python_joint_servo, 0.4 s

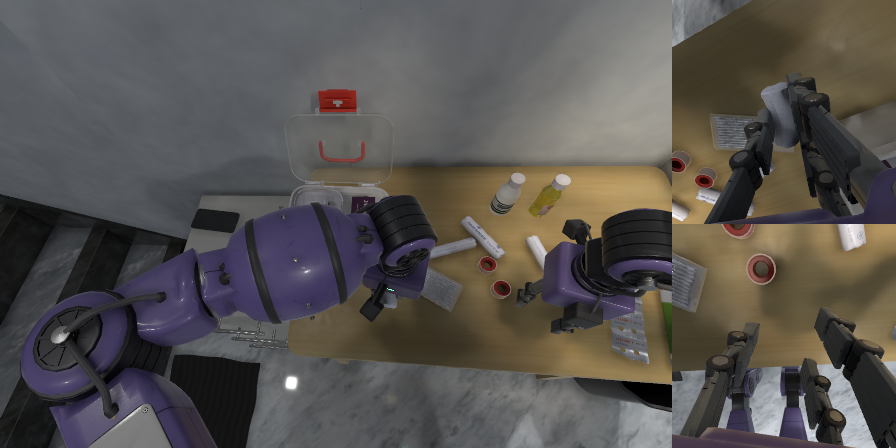R joints 93 63 -58 120 -97 94 92, 503 -97 117, 0 1 -100, -27 -96 0, 49. L joints 102 77 -70 120 88 -84 54, 517 163 125, 1 0 -100, 23 97 0, 19. Torso joints 359. Camera 337 186 723, 46 14 -88, 8 -99 -11
right.servo_j([1.628, 1.108, -1.008, 2.093, -1.693, 1.648, 1.607])
right.gripper.move(0.049)
left.servo_j([1.772, 1.337, -1.225, 2.097, 1.544, -1.461, 0.950])
left.gripper.move(0.019)
torso.move(0.359)

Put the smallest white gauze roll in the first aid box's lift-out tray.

left.servo_j([1.855, 1.394, -1.149, 1.978, 1.661, -1.573, 0.921])
left.gripper.move(0.014)
